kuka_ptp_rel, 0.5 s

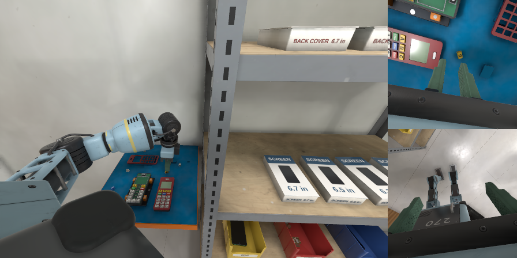R joints 121 31 -52 129 -52 115 -70, 263 -141 358, 0 0 -100, 0 -100 0, 110. L joints 70 63 -50 95 -109 100 -25, 463 454 59, -7 8 -99, 76 65 0, 23. Torso joints 458. Base. Head 39 32. Camera 151 57 548, 66 54 -52, 63 -78 0

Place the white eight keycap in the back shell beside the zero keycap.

R: PTP_REL {A1 0.04, A2 0.00, A3 0.02, A4 0.07, A5 0.07, A6 -0.04, A7 0.08}
L: PTP_REL {A1 3.58, A2 -9.08, A3 -0.23, A4 -17.34, A5 -3.06, A6 -5.83, A7 -7.36}
